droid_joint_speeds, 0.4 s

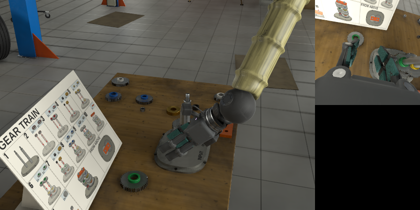R joints 141 -12 31 101 -85 -45 -58, 811 70 125, 65 -29 -70, -41 -91 0, 54. Torso joints 510. Base. Camera 884 859 688, -3 -88 -48, -100 3 1

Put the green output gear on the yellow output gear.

[-0.46, 0.06, 0.01, -0.58, -0.05, -0.18, -0.26, 0.52, -0.001, 0.000, 0.000, 0.000]
